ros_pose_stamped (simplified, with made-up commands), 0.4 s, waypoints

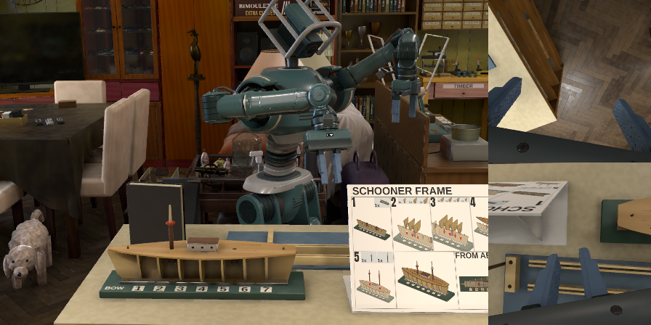R 501 -493 256, 30 -24 -92, -63 -78 0, 24. L 405 101 318, 0 0 -100, 0 100 0, 110. Base. Camera 1262 -1717 667, -63 74 -25, 76 65 -2
right_pose: {position: {x: 0.5007, y: -0.4926, z: 0.2556}, orientation: {x: 0.925, y: -0.326, z: 0.183, w: 0.064}}
right_gripper: {position: 0.0238}
left_pose: {position: {x: 0.4045, y: 0.1007, z: 0.3177}, orientation: {x: -0.001, y: 1.000, z: 0.000, w: 0.001}}
left_gripper: {position: 0.1100}
base: {forward: 0.0000, left: 0.0000, turn_left: 0.000}

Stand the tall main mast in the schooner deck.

right_pose: {position: {x: 0.5961, y: -0.3787, z: 0.2503}, orientation: {x: 0.940, y: -0.282, z: 0.185, w: 0.055}}
left_pose: {position: {x: 0.4046, y: 0.1006, z: 0.3175}, orientation: {x: -0.001, y: 1.000, z: 0.000, w: 0.000}}
base: {forward: 0.0001, left: 0.0000, turn_left: 0.000}
